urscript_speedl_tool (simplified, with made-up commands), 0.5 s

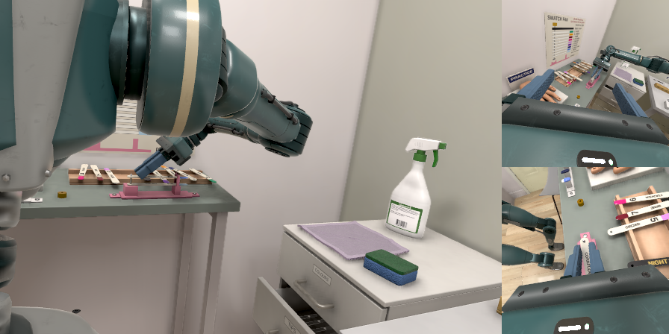R -227 257 944, -68 67 -31, -42 0 91, 15. L -519 46 741, 62 18 77, 78 -4 -62, 110. Camera 318, 3 22 98, 99 -13 0

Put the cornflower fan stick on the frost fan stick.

right: speedl(in_tool([-0.005, -0.001, 0.004, 0.00, 0.00, 0.00]), a=5)
right: rq_move(235)
left: speedl(in_tool([0.000, 0.000, 0.000, 0.00, 0.00, 0.00]), a=5)
left: rq_move(0)
